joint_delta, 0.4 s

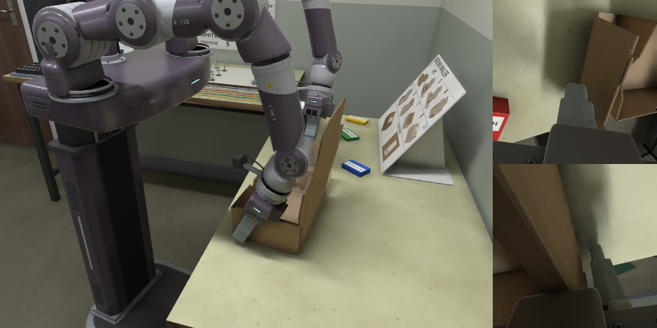R joints -10 76 -6 93 5 42 5, 383 -117 25, -43 -2 -90, 3 -100 1, 34. L joints 18 41 31 91 46 34 -59, 418 214 101, 0 -42 -91, 2 -91 42, 0. Torso joints 794. Base. Camera 659 -697 549, -37 79 -49, 90 43 1

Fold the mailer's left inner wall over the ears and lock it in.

R501525495469499537500500 L492565530441554476444500 B500500500
